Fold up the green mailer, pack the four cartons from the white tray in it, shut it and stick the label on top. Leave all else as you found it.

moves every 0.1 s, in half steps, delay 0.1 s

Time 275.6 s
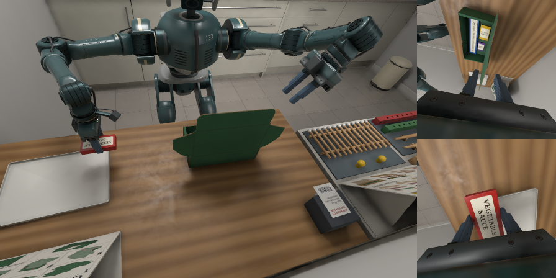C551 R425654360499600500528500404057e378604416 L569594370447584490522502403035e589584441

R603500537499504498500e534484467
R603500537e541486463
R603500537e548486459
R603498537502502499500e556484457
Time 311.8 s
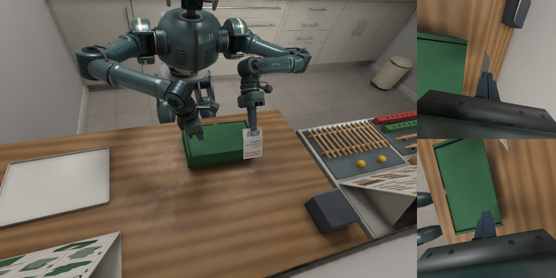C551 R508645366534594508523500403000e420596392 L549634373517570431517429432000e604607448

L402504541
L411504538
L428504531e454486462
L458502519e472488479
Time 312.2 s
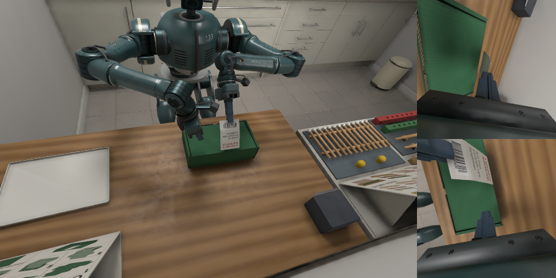C551 R508646366534594508523500403000e420596392 L530635381517570431517429432000e593605438

hold
L500502500
hold
L499504498
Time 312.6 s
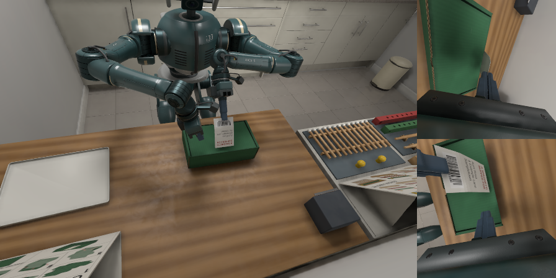C551 R508645366534594508523500403000e420596392 L528635382517570431517429432000e592604437

L503514496
L503528496
L499532507
L495528519
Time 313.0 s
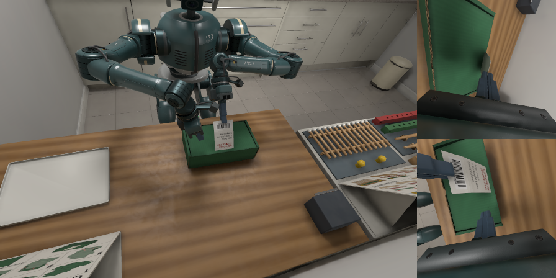C551 R508646366534594508523500403000e420596392 L528640382517571431517429431000e592607437

L493526524500502500500
R505500502 L493528524
R532504508 L494530522
R561510514500498500500 L495532519
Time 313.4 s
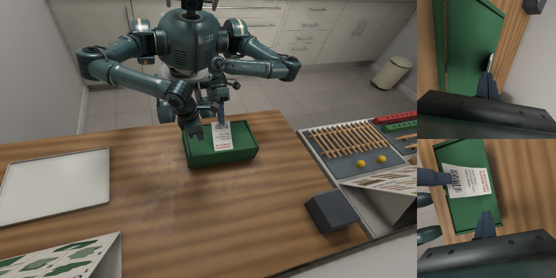C551 R510646367534594508523500403000e423596392 L527646387516570431516429431000e592610436

R576514517 L496534518
R579514518 L497534515
R574520518500498500500 L497536511
R564530517 L498536508
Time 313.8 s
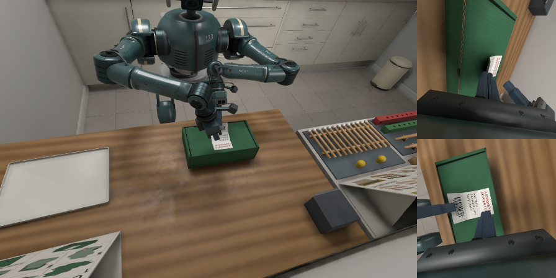C551 R527649370533594508525500403000e437597391 L526653390516570431516429431000e592614436

R542542513 L498522505
R521548509
R505538504 L499508503
R501520502
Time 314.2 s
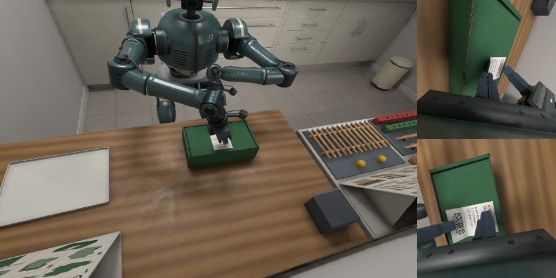C551 R532658372533594509525500403000e442601390 L526655391516569430516428433000e592616436

R500512500
R500512500 L499508503504500500510
L499504503
R500504500 L499502503
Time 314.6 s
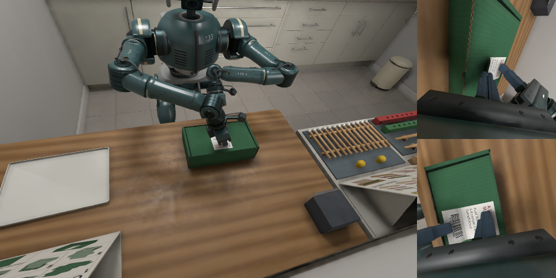C551 R532660373533594508525500403000e442602390 L526656391517570430516429432009e592616436

hold
L499494503
L502478520
L506466536
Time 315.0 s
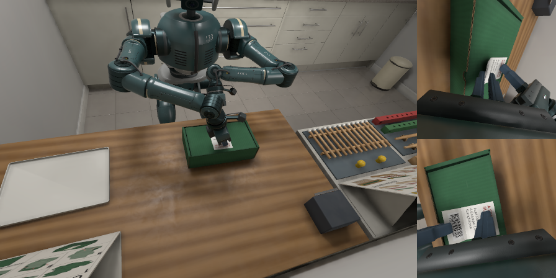C551 R532660373533594508525500403000e442602390 L526654393516570431516429431010e592615436

L528474535501508502500
L553492521501518502500
L564506508500524500500
L564514499500528500500e582500601
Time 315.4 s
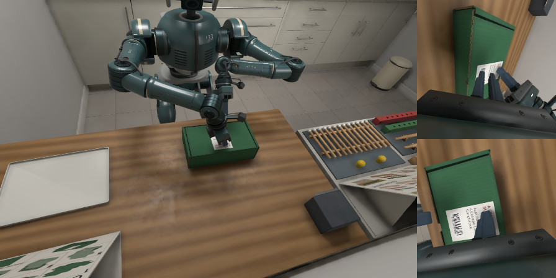C551 R532660373533594508525500403000e442602390 L535651398508571430509429430010e605614448

L564520492502530499500
L561520491500528500500
L538522495500516500500
L512520498
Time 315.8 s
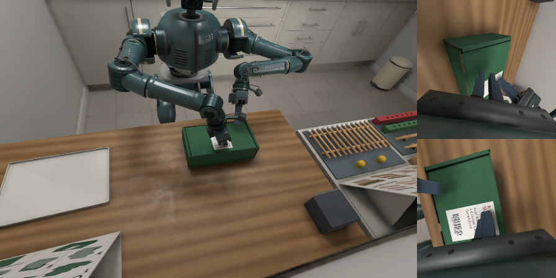C551 R532660373533594508525500403000e442602390 L547655396496571430496429429010e617615467

L499520498
L500520500
L500512500
L500510500503500501500
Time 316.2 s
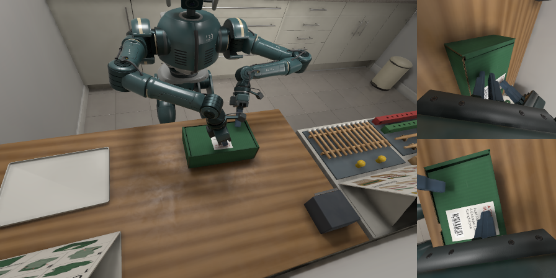C551 R532660373534594508525499403000e442602390 L547658396496570429495429430009e617616468

hold
hold
R498506508
R495506519
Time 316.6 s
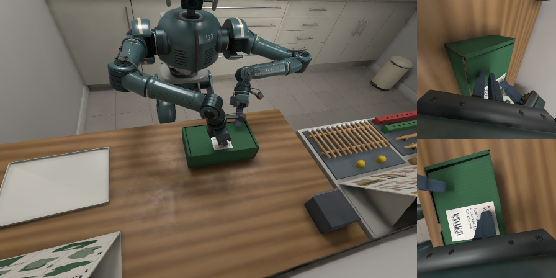C551 R532660373534594508525499403000e442602390 L547658396495570429496429430009e617616468

R490508535
R489508545e482488501
R487508551e480486502
R488506552
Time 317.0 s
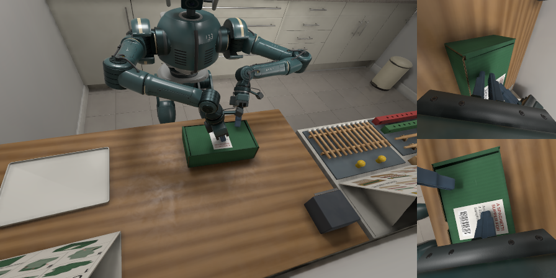C551 R530660381534594507525499403000e438599390 L546658396495571429495429430009e617616468

R489506550
R489506550
R486506549
R486500545503498501500 L504504495
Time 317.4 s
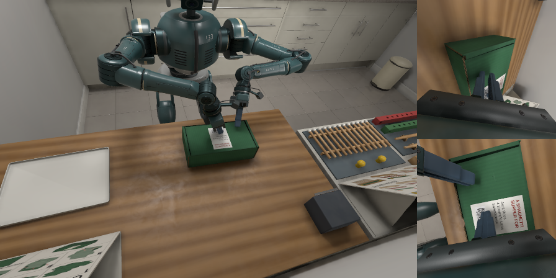C551 R527660391533594508525499403000e435597390 L546658397495571429495429430010e617616468

R482466521 L515470494505496502500
R475428489500500500540 L531434490508492502540
R455418472497502502540 L550420495516484505540
R435434465494502501540 L565430502527476508540
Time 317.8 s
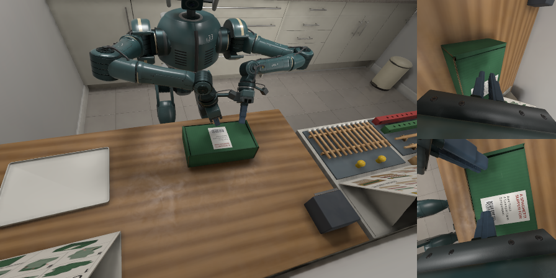C551 R521649391533594507525499403007e428592392 L553647395498575434501434425010e618610470

R420456464492502502540e427478518 L578446509533472509540
R413470464492502502540e422486521 L587460513533470509540
R409478464492502502535e420496524 L594470516533470509540
R408480462492502502500e422502528 L594472516533470509540
